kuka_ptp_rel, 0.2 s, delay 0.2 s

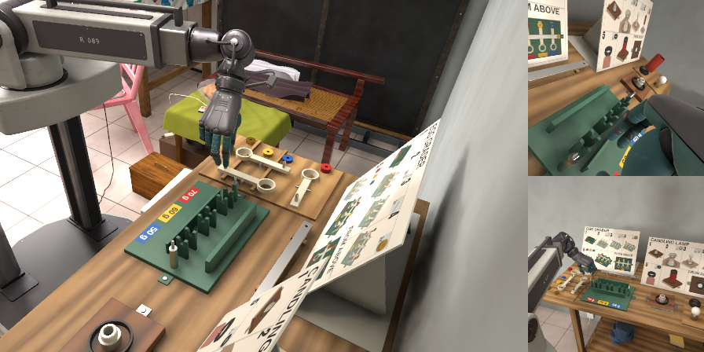R joints -24 92 40 -38 -94 92, 579 107 138, 1 -1 -100, 33 -94 1, 37, tips 15 21 122, 24 73 123, 6 73 123, -9 31 78, -18 32 71. Torso joints 656. Base. Camera 1022 -488 658, -39 69 -61, 83 55 9

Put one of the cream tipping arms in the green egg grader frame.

PTP_REL {A1 -2.54, A2 -2.68, A3 12.6, A4 1.48, A5 -1.46, A6 6.94}
